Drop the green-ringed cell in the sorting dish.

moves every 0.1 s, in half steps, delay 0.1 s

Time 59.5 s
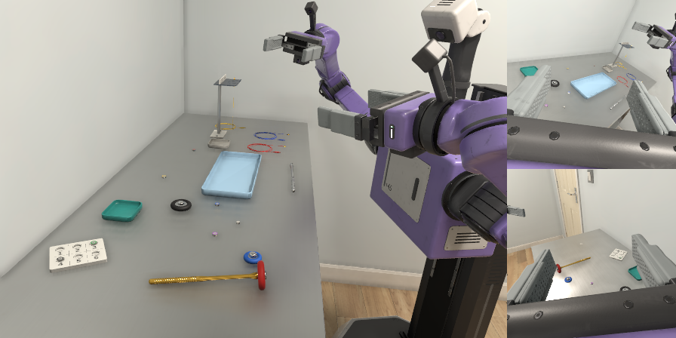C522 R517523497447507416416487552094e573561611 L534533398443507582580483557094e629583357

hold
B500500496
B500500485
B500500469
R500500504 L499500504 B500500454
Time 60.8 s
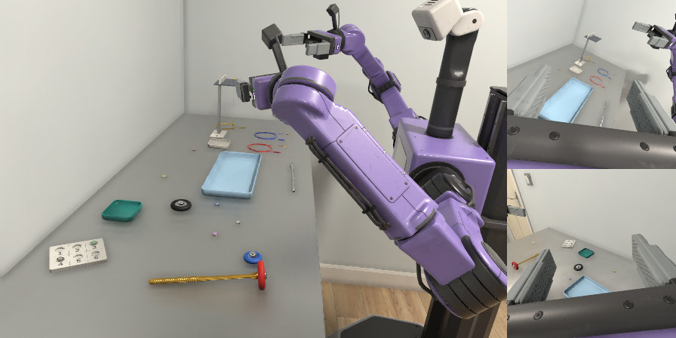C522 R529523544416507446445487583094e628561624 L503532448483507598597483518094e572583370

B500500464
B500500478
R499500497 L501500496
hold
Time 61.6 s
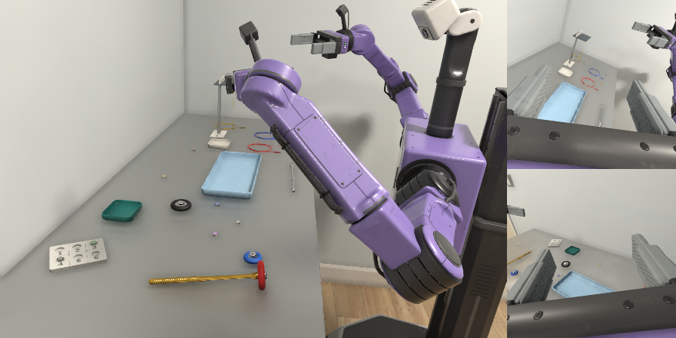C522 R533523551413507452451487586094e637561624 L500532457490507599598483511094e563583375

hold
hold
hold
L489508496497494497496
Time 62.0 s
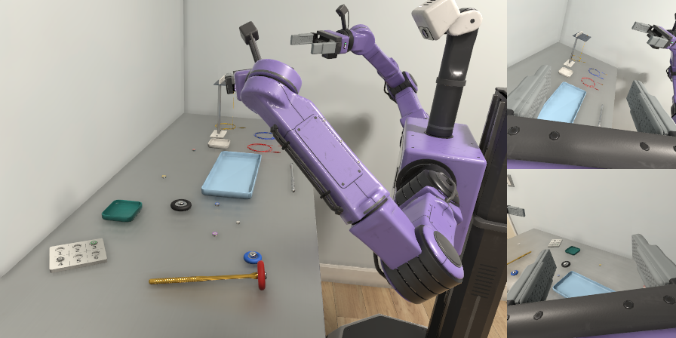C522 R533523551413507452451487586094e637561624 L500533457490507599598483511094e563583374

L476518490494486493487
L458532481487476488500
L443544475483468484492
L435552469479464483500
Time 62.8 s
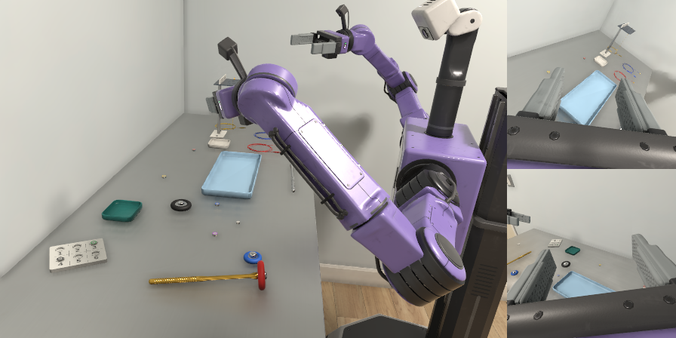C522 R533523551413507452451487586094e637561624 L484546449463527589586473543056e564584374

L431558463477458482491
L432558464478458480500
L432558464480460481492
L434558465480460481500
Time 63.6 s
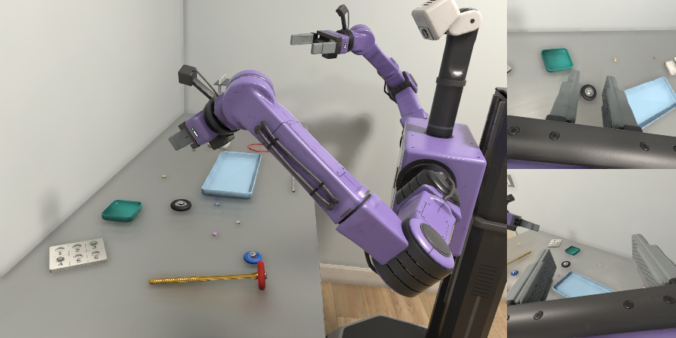C522 R533523551413507452451487586094e637561624 L463564438439555557552474581022e559581377

L439562465478460480500
L441562463478460480500
L441562463478460480500
L442562466477460482500
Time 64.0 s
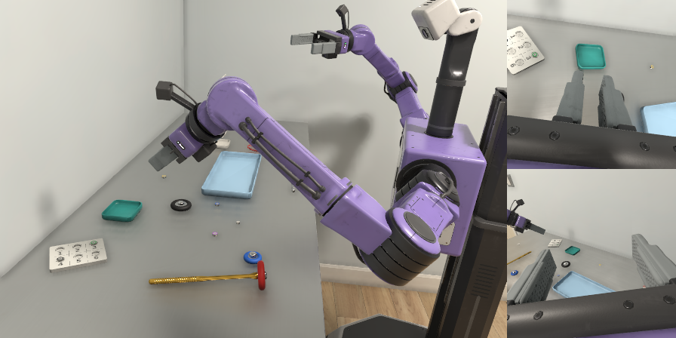C522 R533523551413507452452487586094e637561624 L453574432435567536531480593022e554578380

L444564467478460480497
L446564468477458482497
L448566468478458480500
L450566469477458482500
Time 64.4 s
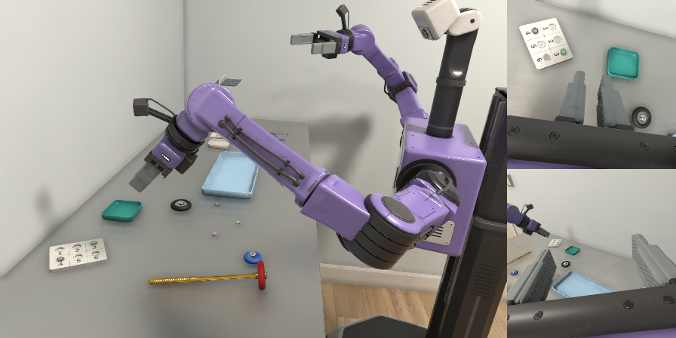C522 R533523551413507452452487586094e637561624 L445584427438577513508489599019e548575385

L452568470479462483500
L454570475484470487500
L456570480489482491500
L464562488
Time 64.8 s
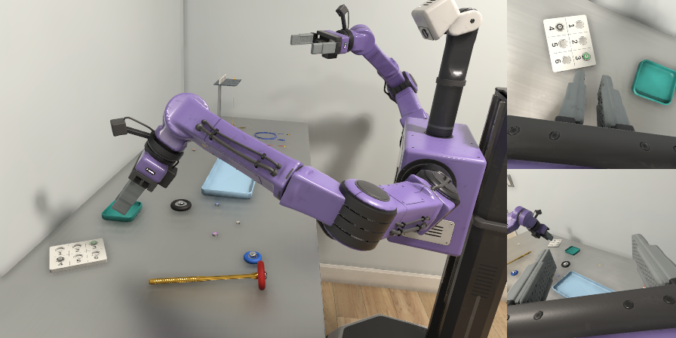C522 R533523551413507452452487586094e637561624 L437595423444582495490499599019e542573392

L473550491
L484532496
hold
hold
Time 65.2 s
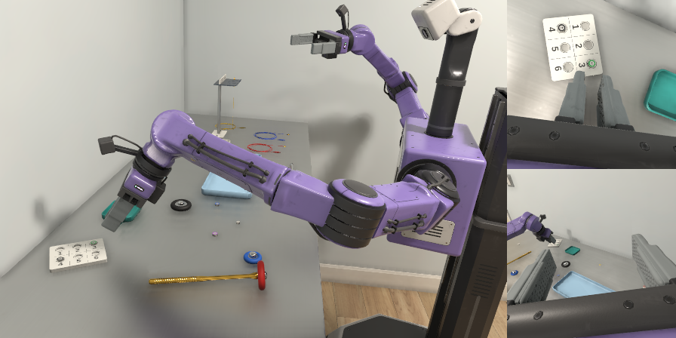C522 R533523551413507452451487586094e637561624 L434602422444583493489500599019e540574393

hold
hold
L489504500500498500500
L475512497e483510517
L453526494e472510532
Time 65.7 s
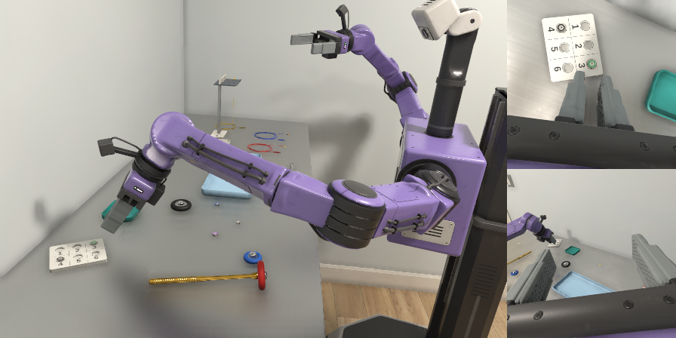C522 R533523551413507452451487586094e637561624 L433602422444583493488500599019e539574394

L438540492
L445540493
L463534496
L482520497
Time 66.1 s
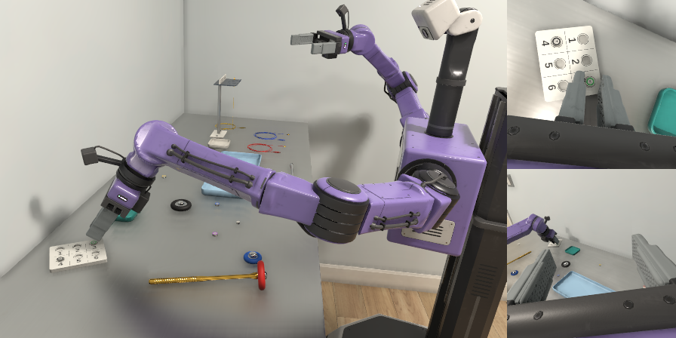C522 R533523551413507452452487586094e637561624 L424608421445583493488500599019e534576400

L492512499
L496506499
hold
hold
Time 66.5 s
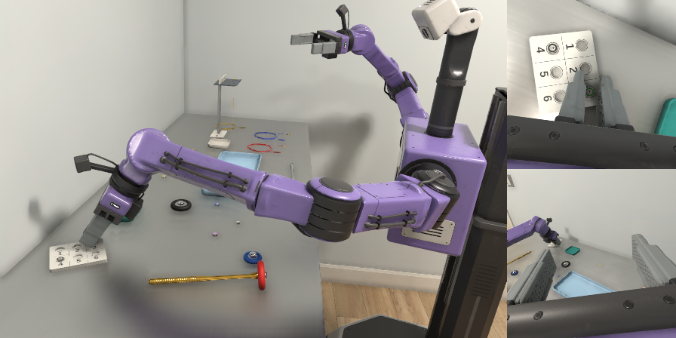C522 R533523551413507452451487586094e637560624 L423610421444583493488500599019e533576401

L498502499500500500481
hold
hold
hold
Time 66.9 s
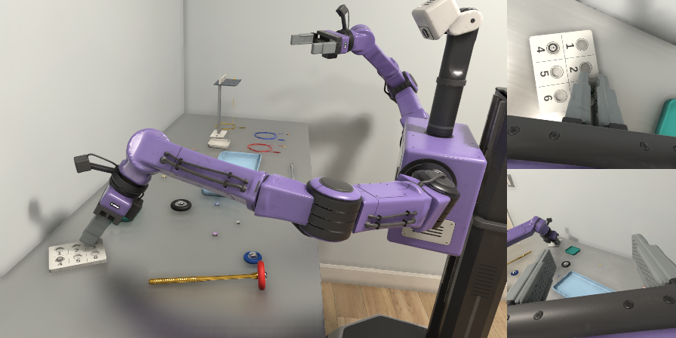C522 R533523551413507452451487586094e637561624 L423610421444583493488500599010e533576401

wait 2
L500494500
L499482502
L501460507500504500500
L503438519500506500500
L507418542500512500500
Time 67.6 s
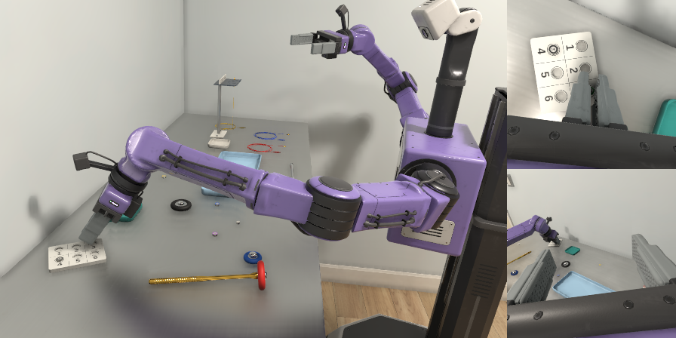C522 R533523551413507452451487586094e637561624 L423607421444583494489500599010e533575402

L507410568501514498500
L511420595501518498500
L514442616501518498500
L518480628500518500500
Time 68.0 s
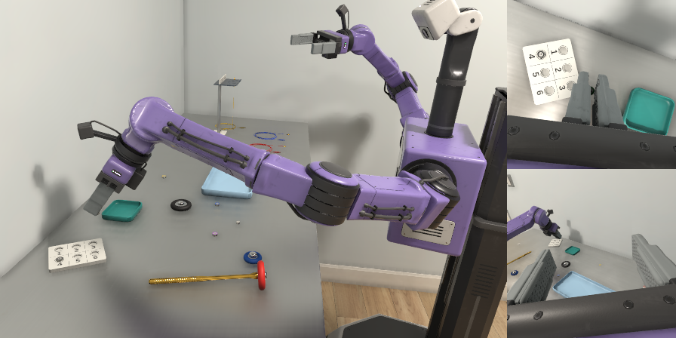C522 R533523551413507452451487586094e637560624 L424594432444583498497500600010e531569407

L518514628500518500500
L514544609501516498500
L510558582501514498500
L507558552
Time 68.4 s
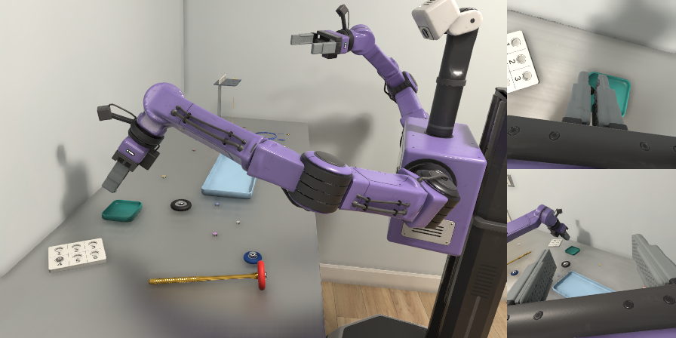C522 R533523551413507452451487586094e637560624 L427595451445583503506500600010e529569411

L504550532
L502532516
L501518507
hold
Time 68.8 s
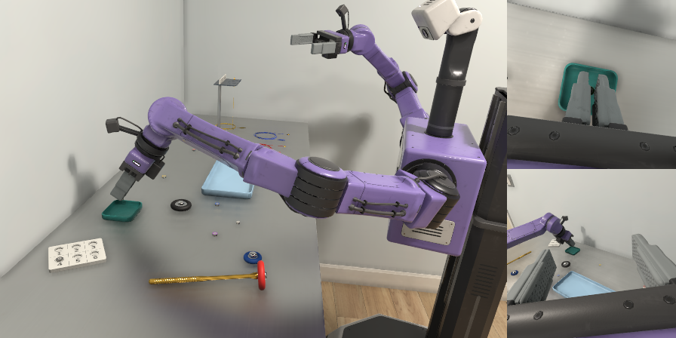C522 R533523551413507452451487586094e637560624 L427603456445584505509500600010e528572411

hold
hold
L501514498
L499528497
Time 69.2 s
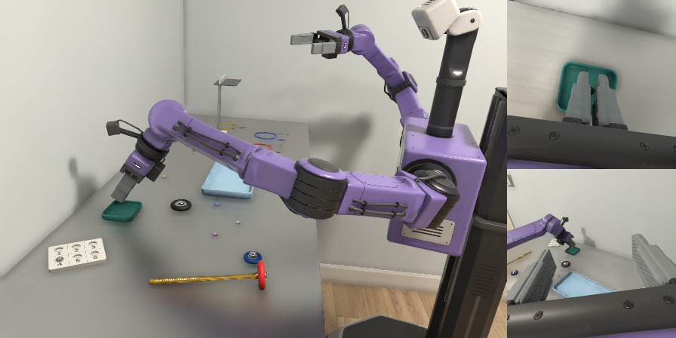C522 R533523551413507452451487586094e637561624 L427604456445584505509500600010e528572411

L499534497
L499532497
L501522498
L501512498500500500516
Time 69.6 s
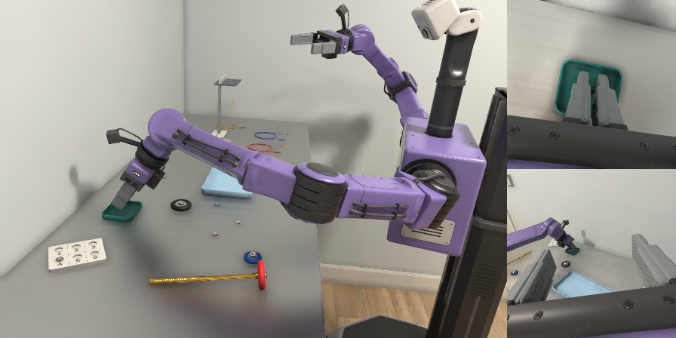C522 R533523551413507452451487586094e637561624 L427609456445584505509500600010e529574410

hold
hold
hold
L500498500
L502482501
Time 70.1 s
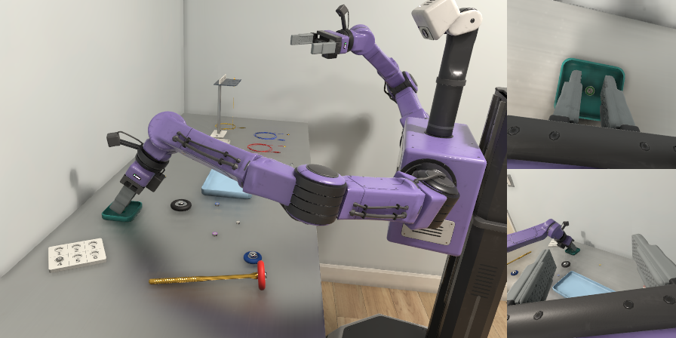C522 R533523551413507452451487586094e637561624 L427609456445584505509500600026e529574410

L506462500500500500540
L513430499500500500540
L522402498499500502540
L531386497500500500540
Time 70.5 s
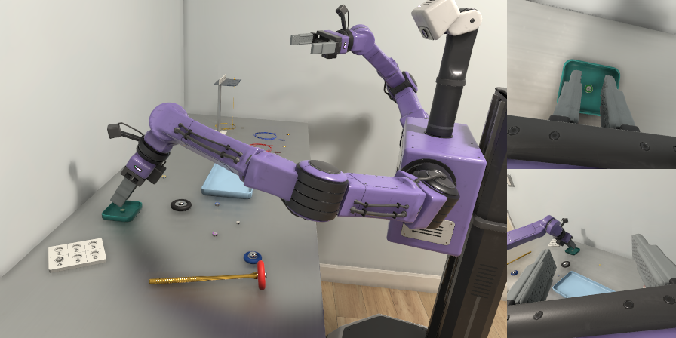C522 R533523551413507452451487586094e637561624 L429601455445583505509500600026e529571410

L538382498500500500540e513460499
L536398497500500500540
L531420497500500500528
L520450497
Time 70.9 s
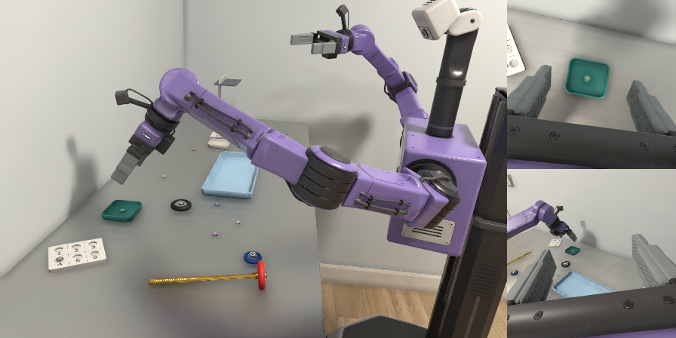C522 R533523551413507452451487586094e637561624 L434584455445583505509500600094e532565409

hold
hold
hold
L500498500
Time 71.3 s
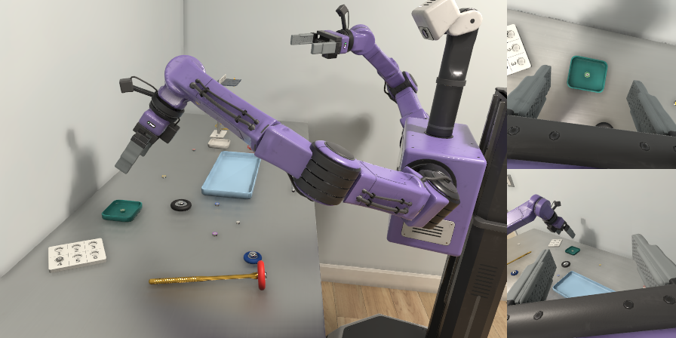C522 R533523551413507452451487586094e637561624 L435581455445583505509500600094e532563409

hold
hold
L500500500
hold
hold
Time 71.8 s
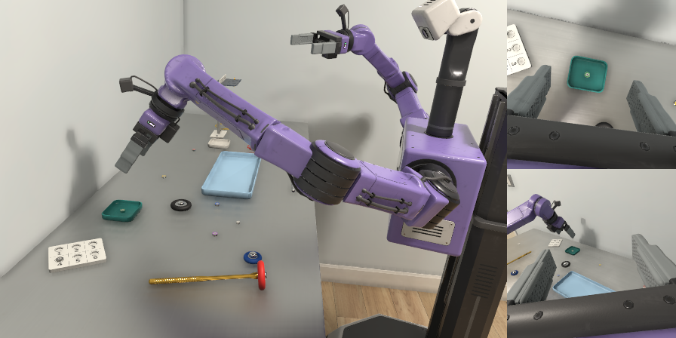C522 R533523551413507452451487586094e637561624 L435580455445583505509500600094e532563409

hold
hold
hold
hold
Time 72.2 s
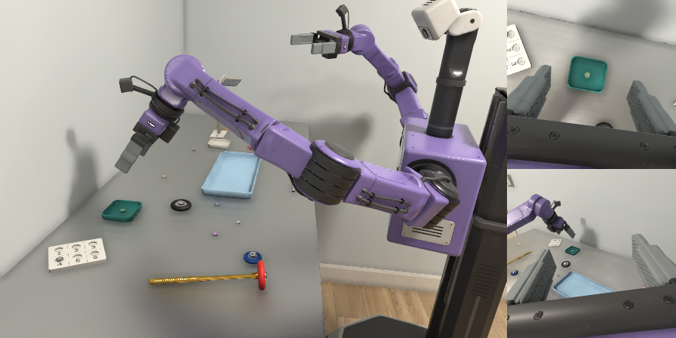C522 R533523551413507452451487586094e637561624 L435581455445583505509500600094e532563409

hold
hold
hold
hold
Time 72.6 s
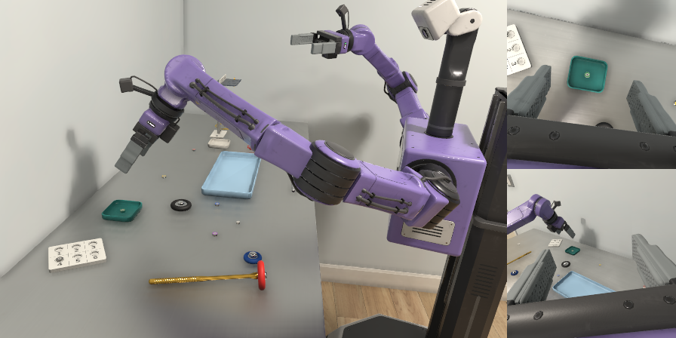C522 R533523551413507452451487586094e637561624 L435581455445583505509500600094e532563409

done
